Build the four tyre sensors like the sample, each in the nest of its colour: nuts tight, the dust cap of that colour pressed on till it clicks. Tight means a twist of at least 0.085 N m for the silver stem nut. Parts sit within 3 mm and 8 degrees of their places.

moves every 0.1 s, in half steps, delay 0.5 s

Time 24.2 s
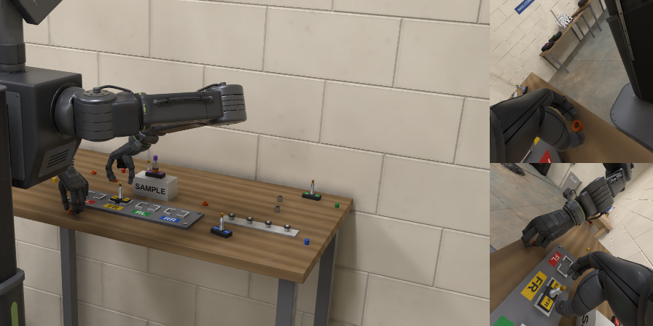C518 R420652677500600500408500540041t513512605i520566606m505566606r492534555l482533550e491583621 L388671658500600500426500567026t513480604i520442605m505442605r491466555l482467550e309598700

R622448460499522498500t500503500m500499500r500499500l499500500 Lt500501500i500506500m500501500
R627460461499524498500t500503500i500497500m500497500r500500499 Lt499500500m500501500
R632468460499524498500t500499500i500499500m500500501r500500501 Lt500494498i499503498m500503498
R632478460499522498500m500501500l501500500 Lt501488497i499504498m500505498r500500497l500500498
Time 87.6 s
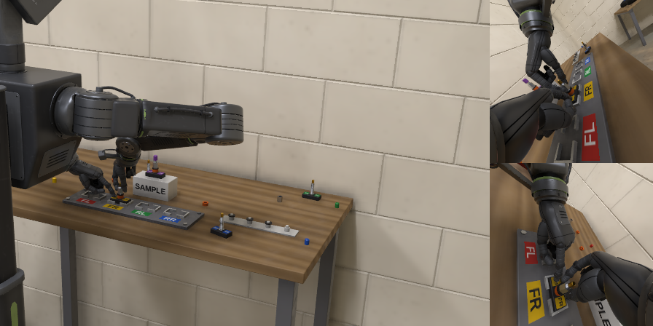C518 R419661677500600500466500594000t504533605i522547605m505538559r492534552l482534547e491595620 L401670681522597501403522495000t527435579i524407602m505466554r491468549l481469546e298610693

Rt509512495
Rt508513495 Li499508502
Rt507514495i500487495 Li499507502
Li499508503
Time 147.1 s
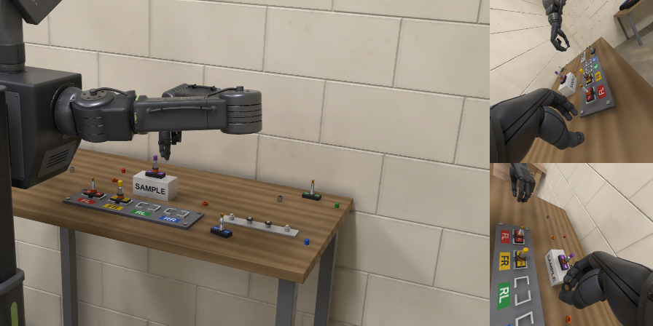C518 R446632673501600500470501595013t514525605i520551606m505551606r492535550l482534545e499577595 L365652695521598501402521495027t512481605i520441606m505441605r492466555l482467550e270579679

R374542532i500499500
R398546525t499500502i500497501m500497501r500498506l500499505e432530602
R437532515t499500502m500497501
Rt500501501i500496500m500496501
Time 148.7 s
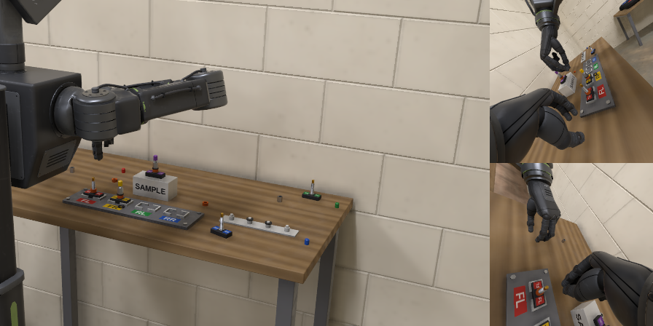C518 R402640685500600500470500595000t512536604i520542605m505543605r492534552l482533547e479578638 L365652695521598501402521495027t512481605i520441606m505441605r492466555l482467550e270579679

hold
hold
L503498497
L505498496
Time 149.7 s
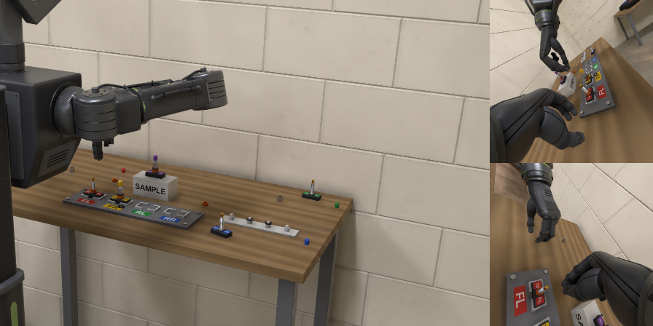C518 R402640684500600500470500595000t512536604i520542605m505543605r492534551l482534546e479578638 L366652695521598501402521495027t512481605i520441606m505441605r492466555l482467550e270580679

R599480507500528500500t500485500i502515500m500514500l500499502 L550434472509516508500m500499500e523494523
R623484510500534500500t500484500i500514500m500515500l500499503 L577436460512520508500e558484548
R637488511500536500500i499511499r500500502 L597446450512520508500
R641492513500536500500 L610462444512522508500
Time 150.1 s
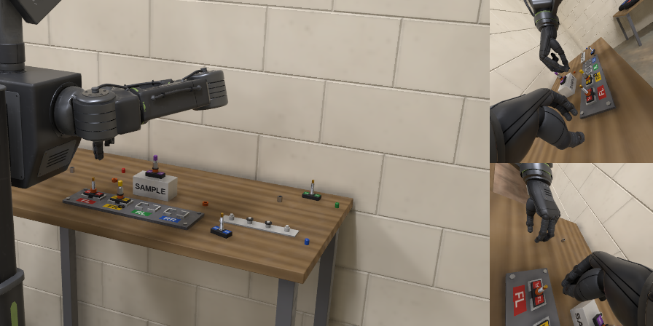C518 R404639685500600500472500596000t512536604i520543605m505543605r492534551l482534546e480578636 L366650695520598501402520496028t512481605i520440606m505441605r492466555l482467550e270579679

R642494511500538500500r500500502l500500501 L615474440512522508500
R642496511500538500500e534500423 L616482439512522508500
R642496511502538499500 L618488437512522508500
R642498511502538499500r500499501 L618494437512524508500e658476545
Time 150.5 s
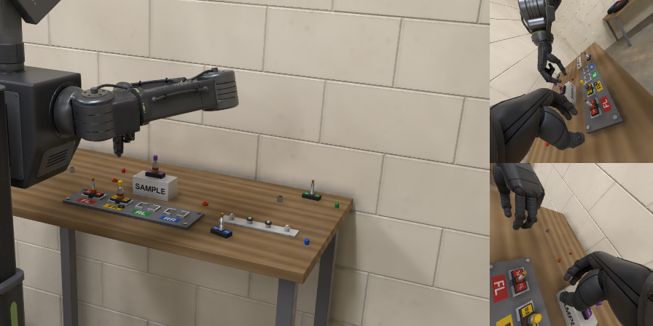C518 R422636687500600500489500599025t512521604i520557605m506559605r492534553l482533549e489576625 L377640690516599505402516508029t512481605i520440606m505439605r492466555l482467550e277577685

R640498511500538497500 L616498439512524508500
R641500513500538497500 L609500442512522508500
R641500513500538497500 L597502447511518506500
R641500513500538500500 L575500458508514503500
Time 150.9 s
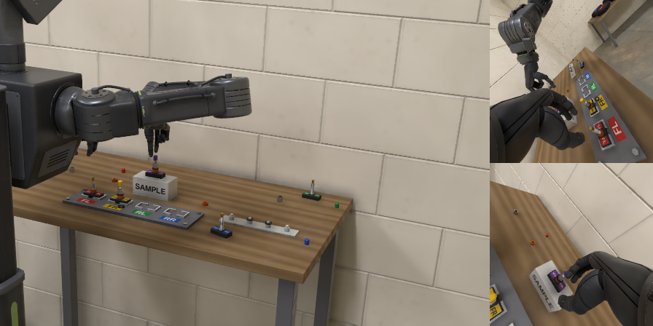C518 R443636689499600500507500600029t512519604i520560605m506560605r492534555l482533550e494577615 L393637682512599509402510519029t512481605i520440606m505439605r492466555l482467550e293573694

R640500511500538500500e504502483 L553500470507510502500
R638498512502538499500e500498497 L528500484
R637498514500538497500
R638500515500538497500 L500500497500502500500
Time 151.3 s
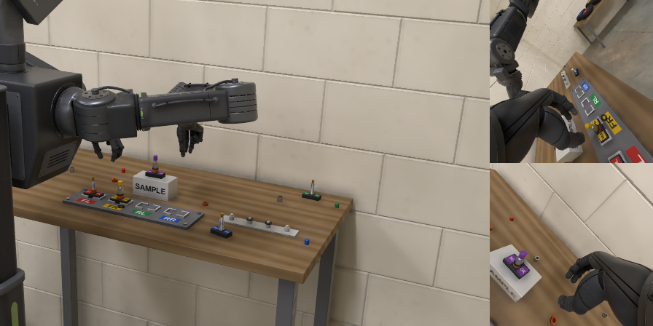C518 R466636692500600500529500596029t512519604i520560605m506560605r492533556l482533550e497578605 L413636673508599515405503532029t512481605i520440606m505439605r492466555l482467550e319570701

R638500515500540497500
R639500514500540497500
R638500512500538497500
R631498513500536497500e486504552
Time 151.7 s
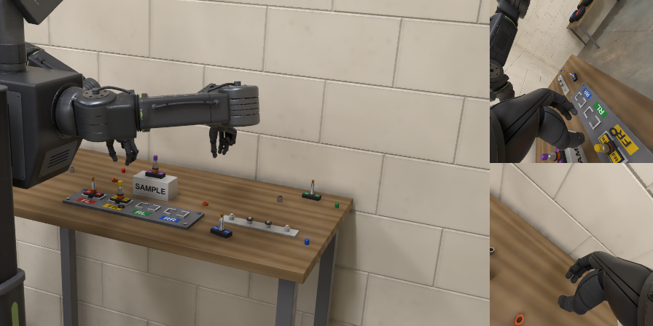C518 R490636694499600500549501587029t512519604i520560605m506560605r492533556l482533550e498578601 L422636668507598518407499537029t512481605i520440606m505439605r492466555l482467550e333569701

R620498513500534497500e483504560
R594496511503526497500
R568498508503520497500
R536498505
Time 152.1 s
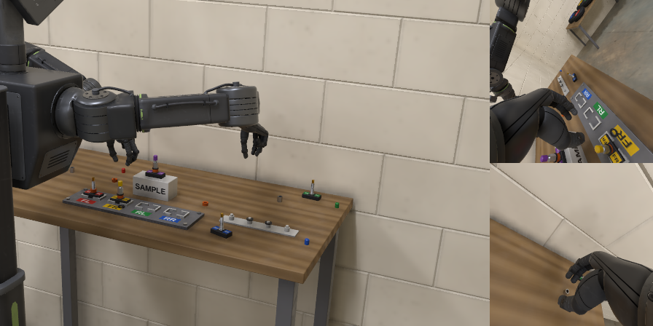C518 R517636697499600499569501572029t512519604i520560605m506560605r492533556l482533550e497580605 L422636668507598518407499538029t512481605i520440606m505439605r492466555l482467550e334569700

hold
R501496502500502497500
hold
hold
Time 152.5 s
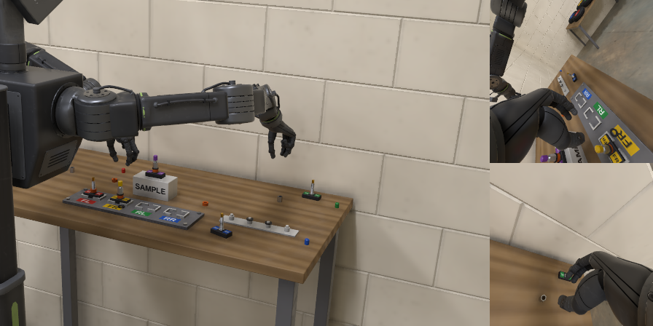C518 R534637699499600500580501560029t512519604i520560605m506560605r492533556l482533550e495581612 L422637668507598518408499538029t512481605i520440606m505439605r492466555l482467550e334569701

hold
hold
hold
L494498500
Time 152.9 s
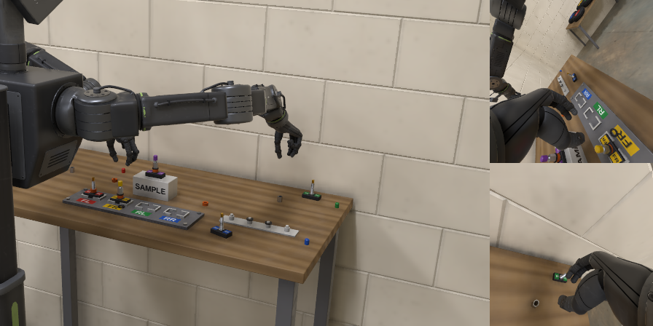C518 R537636700500600500581500558029t512519604i520560605m506560605r492533556l482533550e494581614 L422636668507598518408499538029t512481605i520440606m505439605r492466555l482467550e334569701

hold
hold
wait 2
Lt500501500i499498500
Lt500507501i498491502m500507497
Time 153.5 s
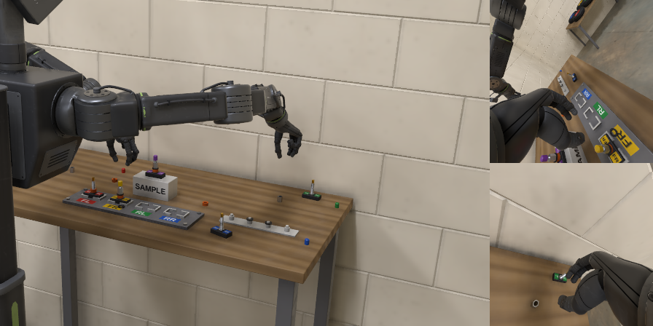C518 R537636700500600500581500558029t512519604i520560605m506560605r492533556l482533550e494581614 L422636668507598518407499538029t512481605i520440606m505439605r492466555l482467550e334569701

Lt500517501i496481501m499518483
Lt501524499i495477499m500523466
Lt501522497i495481496m500516465
Li496489497m501506478
Lm500500490
Lm500500495
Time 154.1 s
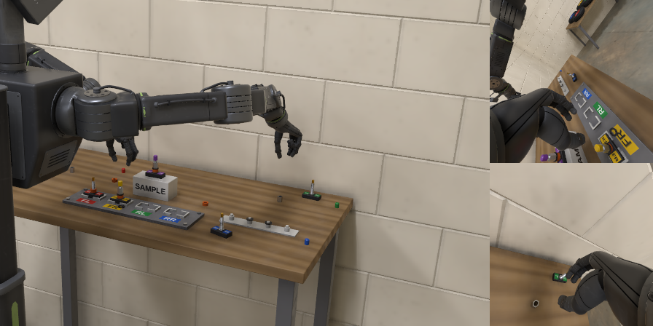C518 R537636700500600500581500558029t512519604i520560605m506560605r492533556l482533550e494581614 L421636668507598518408499538037t512488606i518430607m505448600r492466555l482467550e333569701

hold
Ri500501501 Lt500501500
Rt500495501i500506501m499495497
Rt500486502i498516502m499485487
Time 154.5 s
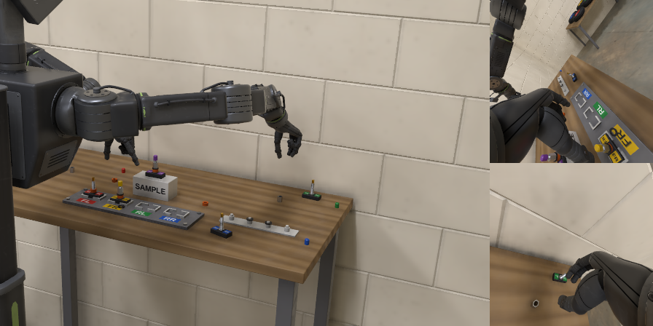C518 R537636700500600500581500558029t512519604i520560605m506560605r492533556l482533550e494581614 L421636668507598518408499538059t513509603i513411604m505464566r492466555l482467550e333569701

Rt500477500i495523499m499477471
Rt500476498i494521497m500483465
Ri495514497m501492473
Rm501498489
Rm501499495
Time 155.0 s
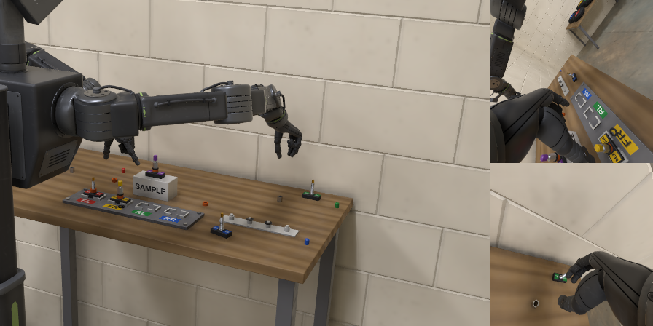C518 R537636700500600500581500558032t512516605i520564606m505557603r492533556l482533550e494581614 L421636668507598518408499538061t513511603i513411604m505463562r492466555l482467550e333569701

Rm500500497
R496502498t501508501i500496501 L497504500t500492501i500504501
R496516498t501514501i500491502 L497518500t500488498i500509501
R496534498t500515501i500489501 L497538500t500485492i500511496
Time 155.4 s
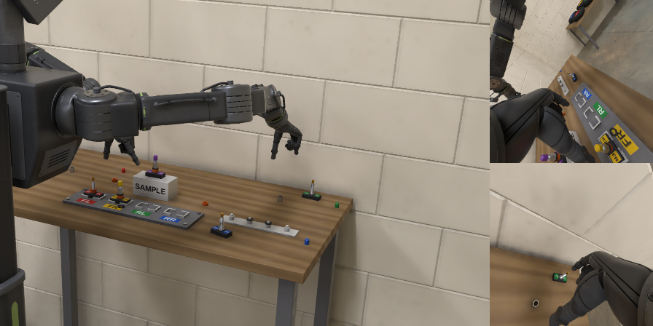C518 R537636700500600500581500558059t512491604i513588604m505537566r492533556l482533550e494581614 L421636668507598518408499538061t513511603i513411604m505463562r492466555l482467550e333569701

R496562498t500512500i500486500 L497564500t500487487i500513489e512544505
R496582498t500512500i500488500 L497584500t500490489i500511487e515562505
R496594498t500513500i500488500 L497594500t500489494i500510491e512574505
R496588498t500506500i500488500 L496592498t501491497i501510496e510574505
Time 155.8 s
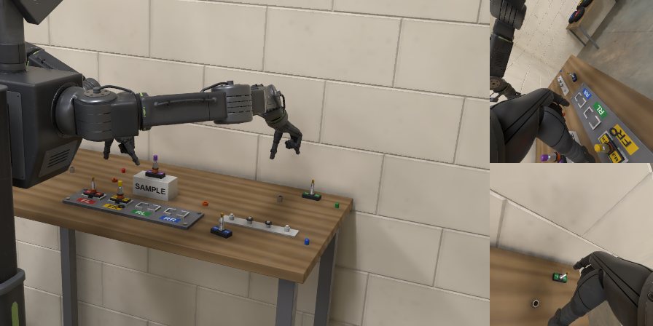C518 R537637700500600500581500558059t512491604i513588604m505537563r492533556l482533550e494581614 L421636668507598518408499538059t513509603i513412604m505463562r492466555l482467550e333569701

R497570497t500503500i500495500 L496574498t500498499i500502499
R495548497t500502500i500495500 L495552497i500501500
Lt500499500i500503500
R496510498i500496500r500500499 L497512497
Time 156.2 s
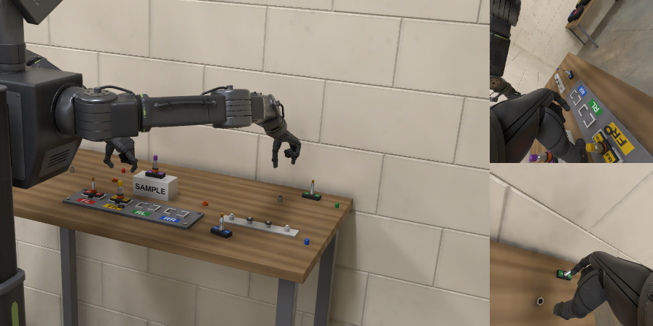C518 R537647700500600500581500558031t513511605i513571605m505537563r492533556l482533550e493586616 L421648669506598518407499538031t513490592i513430593m505464562r492466555l482467550e335578702

Rt499500500i500499500 Lt501497500
Rt500503500i500497500 Li500502499
R497498497t500501500i499500500 Lt500501500i500501500
Rt500501500 Lt499500500i500501500
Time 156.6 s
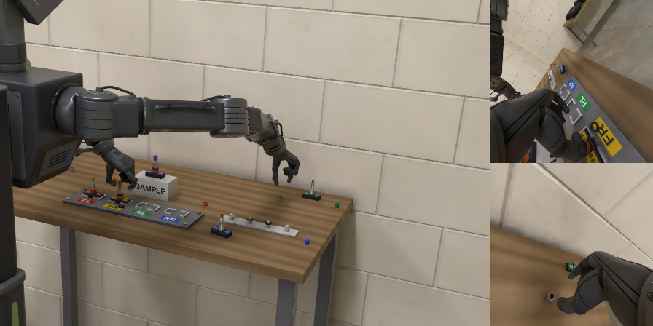C518 R536659700500600500581500558021t513516605i513562605m505537562r492533556l482533550e492591618 L421659669507598518408499538024t513486590i513435591m505464562r492466555l482467550e336587702

Ri500501500r500500501 Lt499500500i500499500
L496508498t500499500
L497520500
L497534500
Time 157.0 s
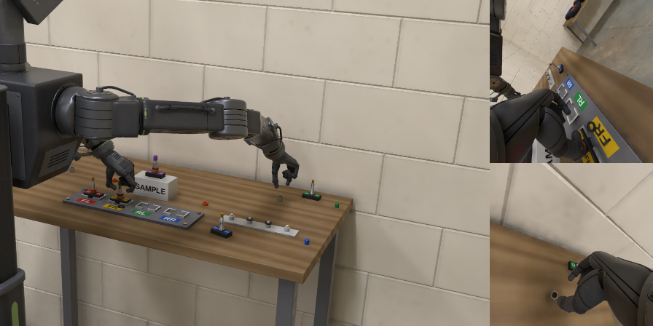C518 R536660700500600500581500558017t513518605i513559605m505537562r492533555l482533550e492591618 L421660669507598518408499538019t514483591i514440591m505464562r492466555l482467550e336587702

L497542500
L496542498
L496536498500500497500
L497528497
L497524497
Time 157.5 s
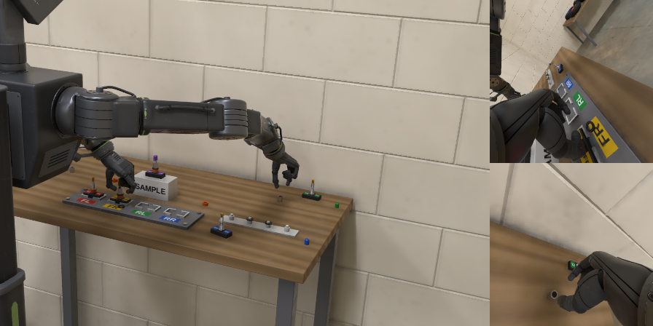C518 R536660700500600500581500558017t513518605i513560605m505537562r492533556l482533550e492591618 L421662669507598518407499538019t514482591i514439591m505464562r492466555l482467550e336589702

L499516498
hold
hold
hold
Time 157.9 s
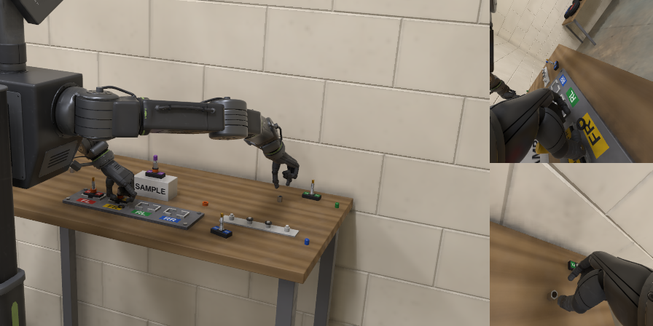C518 R536660700500600500581500558017t513518605i513560605m505537562r492533556l482533550e492591618 L421669669507598518408500538019t514482591i514439591m505464562r492466555l482467550e336595701

hold
hold
hold
L496498498
